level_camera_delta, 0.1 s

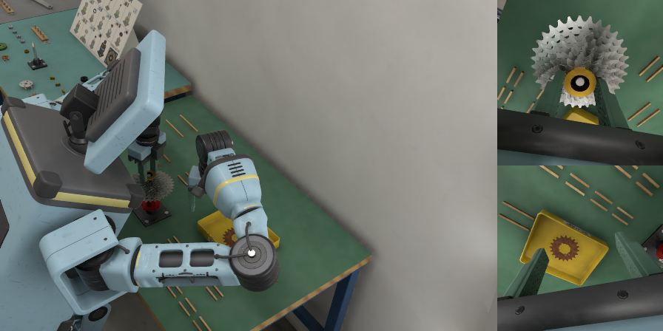R -26 989 982, -1 100 -1, -99 -1 14, 84. L -212 1027 1155, -1 100 1, 49 0 87, 38. Base. Camera 1192, 5 65 76, 100 -7 0

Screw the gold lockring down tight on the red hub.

R500500500 L500500498499543501487 B500500500
